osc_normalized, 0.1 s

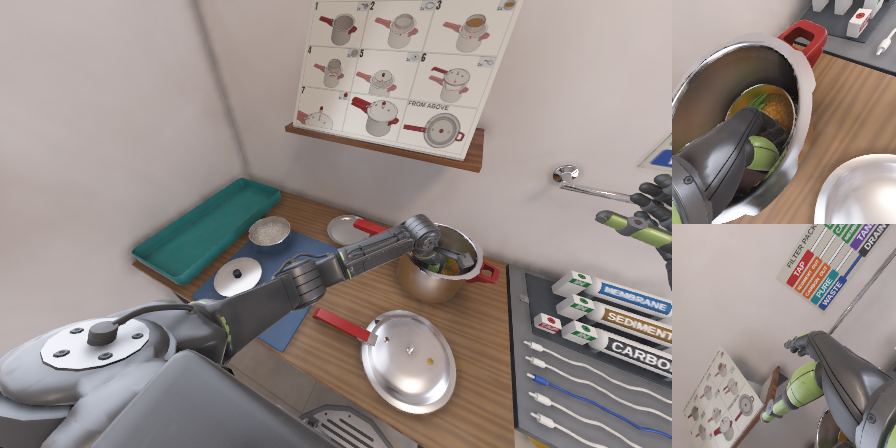R 458 -205 474, 59 79 16, 79 -61 10, 96, tips 15 -12 123, 21 106 124, 4 106 125, -13 107 122, -28 104 102. L 530 -49 66, -31 -4 -95, -87 42 27, 0, tips 19 -44 123, 22 -57 124, 6 -54 125, -13 -53 122, -27 -55 109. Base. Head 26 44. Camera 98 34 646, 65 32 -69, 44 -90 0

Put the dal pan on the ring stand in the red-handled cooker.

[0.000, 0.000, 0.000, 0.000, 0.000, 0.000, -1.00, 0.000, 0.000, 0.000, 0.000, 0.000, 0.000, 0.000, 0.000, 0.000, 0.000, 0.000, 0.000, 0.000, 0.000, 0.000, 0.000, 0.000, 0.000, 0.000, 0.000, 0.000, 0.99, 0.000, 0.000, 0.000, 0.007, -0.027, 0.017, -0.002, 0.010, -0.009, 0.000, 0.000, 0.000, 0.000, 0.009, 0.000, 0.000, 0.000, 0.000, 0.000, 0.000]
